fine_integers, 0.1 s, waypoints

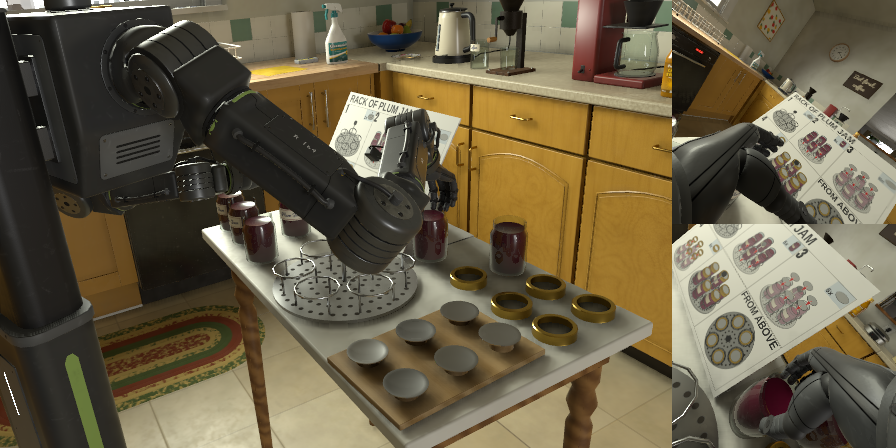R 519 -287 114, 0 0 -100, 99 13 0, 52, tips 14 8 105, 17 73 105, 3 73 105, -11 68 102, -24 69 92. L 434 -12 177, 66 -73 -18, -74 -67 0, 81, tips 13 10 103, 18 -89 104, 3 -90 105, -10 -90 102, -24 -88 86. Base. Camera -354 -848 532, 68 62 -39, 65 -75 -7
51944,-28735,11450,-20752,-23557,-7,5220,1379,820,10467,1722,7258,10509,309,7342,10493,-1066,6755,10166,-2351,6901,9201,43413,-1240,17727,18970,-8428,15869,8060,1268,1042,10328,1772,-8908,10424,337,-8959,10523,-1049,-9007,10212,-2362,-8794,8570,0,0,0

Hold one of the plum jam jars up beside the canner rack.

48856,-24547,18337,-20667,-23693,-35,3781,1384,4122,9667,1691,5385,10264,347,6120,10298,-1035,6449,10122,-2351,6905,9199,43341,-1245,17720,18967,-8431,15875,8060,1267,1034,10330,1773,-8903,10426,334,-8953,10525,-1053,-9011,10210,-2366,-8788,8574,-15,-23,0
